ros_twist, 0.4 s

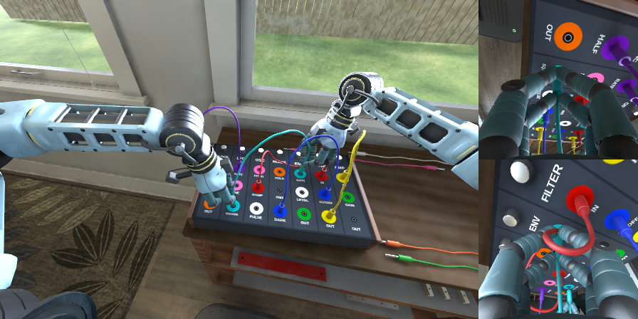R 532 -120 115, -12 22 -97, -87 -50 -1, 0, tips 19 -8 132, 19 7 132, -19 6 131, -19 -8 131. L 378 95 116, 7 -25 -97, 96 26 0, 0, tips 19 3 130, 19 -6 132, -19 -9 130, -19 7 131. Base. Camera 131 14 539, 66 12 -75, 18 -98 0

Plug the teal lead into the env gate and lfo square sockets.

right_twist: {linear: {x: -0.001, y: 0.002, z: -0.011}, angular: {x: 0.00, y: 0.00, z: 0.00}}
right_gripper: {position: 0.000}
right_thumb: {thumb_x: 0.000, thumb_y: 0.000, thumb_z: 0.000}
right_index: {index_x: 0.000, index_y: 0.000, index_z: 0.000}
right_middle: {middle_x: 0.000, middle_y: 0.000, middle_z: 0.000}
right_ring: {ring_x: 0.000, ring_y: 0.000, ring_z: 0.000}
left_twist: {linear: {x: 0.000, y: 0.001, z: -0.011}, angular: {x: 0.00, y: 0.00, z: 0.00}}
left_gripper: {position: 0.000}
left_thumb: {thumb_x: 0.000, thumb_y: 0.000, thumb_z: 0.000}
left_index: {index_x: 0.000, index_y: 0.000, index_z: 0.000}
left_middle: {middle_x: 0.000, middle_y: 0.000, middle_z: 0.000}
left_ring: {ring_x: 0.000, ring_y: 0.000, ring_z: 0.000}
cmd_vel: {linear: {x: 0.000, y: 0.000}, angular: {z: 0.000}}
